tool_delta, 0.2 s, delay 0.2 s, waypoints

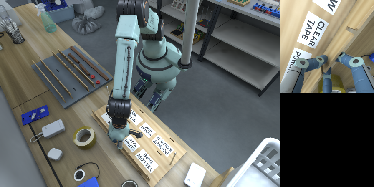R -102 744 315, -12 99 -9, -74 -15 -66, 10, tips 0 -7 145, 14 9 146, -14 9 147. Base. Camera 810, 0 78 63, 100 0 0

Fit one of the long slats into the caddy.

R500498509499500500490t500515490i496488496m504488496 B500501500
